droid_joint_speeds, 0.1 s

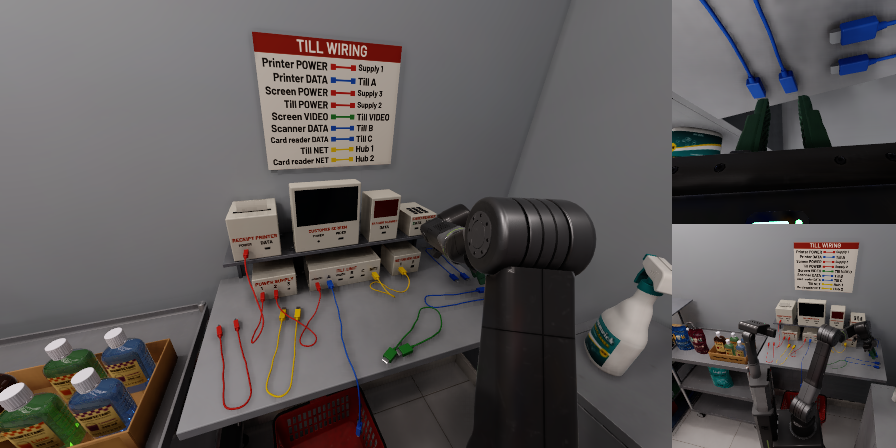R joints -51 39 67 -31 72 92, 562 354 983, 42 -27 -87, 53 85 0, 27. Torso joints 350. Base. Head 60 24. Camera -122 82 1426, 46 79 -41, 86 -51 0

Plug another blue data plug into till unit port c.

[0.05, 0.00, 0.12, -0.02, -0.24, -0.20, 0.76, -0.001, 0.000, 0.000, 0.00, 0.00, 0.00]
